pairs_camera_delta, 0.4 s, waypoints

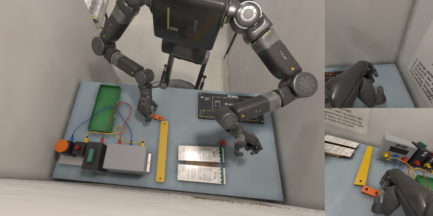R -47 37 999, 32 48 81, -37 85 -36, 20, tips 16 23 107, 17 71 108, 7 44 75, -10 40 66, -22 39 59. L 355 201 785, 7 87 49, -99 10 -3, 17, tips 17 -25 107, 17 -70 108, 6 -44 74, -9 -40 66, -21 -39 59. Base. Camera 971, -1 -39 -92

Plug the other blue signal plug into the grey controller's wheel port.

R: position x=+0 y=+3 z=+5 rotation rx=-0.4 ry=-1.1 rz=-3.2 grip=+1 thumb thumb_x=+1 thumb_y=+1 thumb_z=+0 index index_x=+0 index_y=+0 index_z=+0 middle middle_x=+0 middle_y=+0 middle_z=+0 ring ring_x=+0 ring_y=+0 ring_z=+0 little little_x=+0 little_y=+0 little_z=+0 | L: position x=+0 y=+1 z=+0 rotation rx=+0.0 ry=+0.0 rz=+0.2 grip=+1 thumb thumb_x=+0 thumb_y=+0 thumb_z=+0 index index_x=+0 index_y=+0 index_z=+0 middle middle_x=+0 middle_y=+0 middle_z=+0 ring ring_x=+0 ring_y=+0 ring_z=-1 little little_x=+0 little_y=+0 little_z=+0 | base forward=+0 left=+0 turn_left=+0.0
